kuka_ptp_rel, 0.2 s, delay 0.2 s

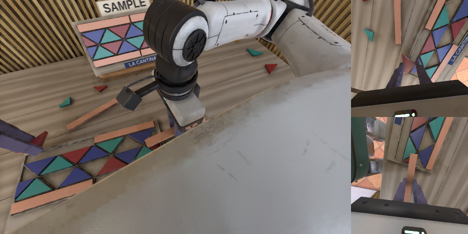R joints 85 38 -75 138 96 -101 14, 277 -128 922, 0 -1 -100, 100 -7 0, 22. L joints 104 51 -101 110 -82 88 -13, 435 228 923, 1 1 -100, -95 -32 -1, 40. Torso joints 318. Base. Camera 129 -35 1271, 44 -27 -86, -52 -86 0

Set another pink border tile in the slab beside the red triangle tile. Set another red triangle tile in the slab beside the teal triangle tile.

R: PTP_REL {A1 1.10, A2 -11.16, A3 -2.59, A4 -6.60, A5 -1.22, A6 1.76, A7 7.64}
R: GRIP(0.0)
L: PTP_REL {A1 -0.11, A2 2.24, A3 0.33, A4 7.33, A5 -0.39, A6 -0.45, A7 -5.82}
L: GRIP(1.2)
